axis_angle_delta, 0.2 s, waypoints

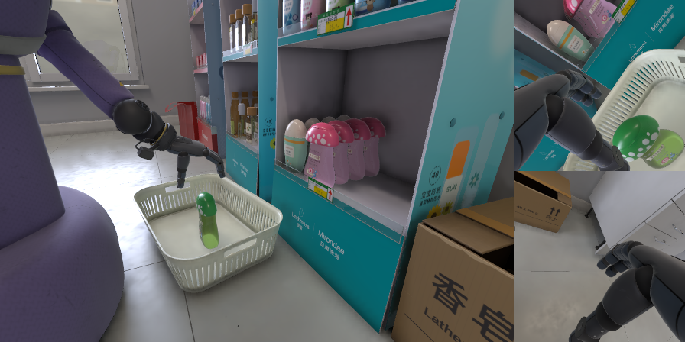R 528 -343 471, 0 0 -100, 100 0 0, 83, tips 17 -11 104, 26 92 107, 7 92 107. L 306 381 200, 3 24 -97, -77 -62 -17, 83, tips 17 10 104, 26 -91 107, 7 -91 107. Camera 625 -125 429, -30 89 -35, 95 32 -1

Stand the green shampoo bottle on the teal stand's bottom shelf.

right position: 0.0 0.0 0.0; rotation: -0.61 -0.79 -0.06 0.1
left position: 0.3 0.3 -3.8; rotation: -0.76 -0.65 -0.02 3.6; gripper: 6.3; thumb: 0.0 -1.3 0.1; index: 0.0 1.2 0.0; middle: 0.0 1.2 0.0
